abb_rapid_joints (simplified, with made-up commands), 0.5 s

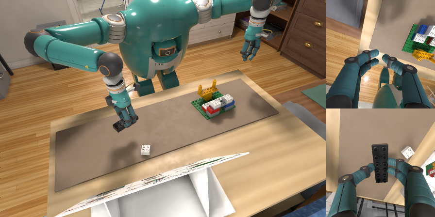R joints 106 92 -73 111 100 -86 25, 477 -328 894, 1 -1 -100, 94 33 1, 25, tips 0 -21 144, 12 22 146, -12 22 146. L joints 96 90 -47 123 -73 100 -17, 416 278 956, 0 0 -100, 24 -97 0, 7, tips 0 12 145, 12 -11 147, -12 -12 147. Torso joints 377. Base. Camera 1004 -380 1436, -67 26 -70, 41 91 -5
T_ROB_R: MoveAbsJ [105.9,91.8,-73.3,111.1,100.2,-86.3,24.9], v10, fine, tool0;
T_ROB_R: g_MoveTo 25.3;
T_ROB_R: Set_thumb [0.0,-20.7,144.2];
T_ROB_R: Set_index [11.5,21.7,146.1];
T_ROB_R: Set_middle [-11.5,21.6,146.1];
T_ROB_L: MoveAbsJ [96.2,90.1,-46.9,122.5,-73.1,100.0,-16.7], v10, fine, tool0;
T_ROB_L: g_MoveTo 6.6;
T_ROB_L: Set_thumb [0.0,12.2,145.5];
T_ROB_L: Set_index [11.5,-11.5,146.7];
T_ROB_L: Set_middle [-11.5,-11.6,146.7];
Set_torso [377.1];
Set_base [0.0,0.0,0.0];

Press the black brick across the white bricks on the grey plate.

T_ROB_R: MoveAbsJ [114.9,69.6,-74.7,109.1,99.5,-89.6,52.5], v400, fine, tool0;
T_ROB_R: g_MoveTo 10.5;
T_ROB_R: Set_thumb [0.0,4.0,133.4];
T_ROB_R: Set_index [11.5,1.0,138.3];
T_ROB_R: Set_middle [-11.5,-0.2,138.1];
T_ROB_L: MoveAbsJ [90.5,96.4,-45.9,122.6,-73.9,95.8,-37.5], v80, fine, tool0;
T_ROB_L: g_MoveTo 6.8;
T_ROB_L: Set_index [11.5,-12.1,147.0];
T_ROB_L: Set_middle [-11.5,-12.1,147.0];
Set_base [-0.1,0.0,0.0];
